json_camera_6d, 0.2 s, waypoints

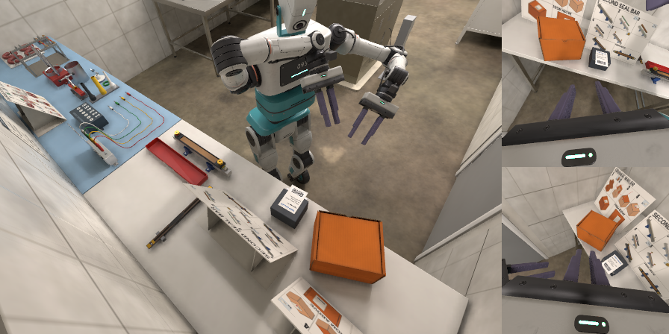R 277 -154 818, 30 94 17, -95 31 -1, 20. L 425 -114 957, -45 86 24, -88 -47 2, 50. Base. Camera 975, -11 -58 -81
{"right": {"position": [0.277, -0.154, 0.818], "rotation": [0.067, 0.161, -0.985, -0.951, 0.310, -0.013], "gripper": 0.020}, "left": {"position": [0.425, -0.114, 0.957], "rotation": [-0.134, 0.198, -0.971, -0.881, -0.473, 0.025], "gripper": 0.050}, "base": [0.000, 0.000, 0.000]}

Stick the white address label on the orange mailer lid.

{"right": {"position": [0.277, -0.154, 0.818], "rotation": [0.066, 0.161, -0.985, -0.951, 0.310, -0.013], "gripper": 0.020}, "left": {"position": [0.411, -0.105, 0.960], "rotation": [-0.052, 0.223, -0.973, -0.883, -0.465, -0.059], "gripper": 0.050}, "base": [0.000, 0.000, 0.000]}
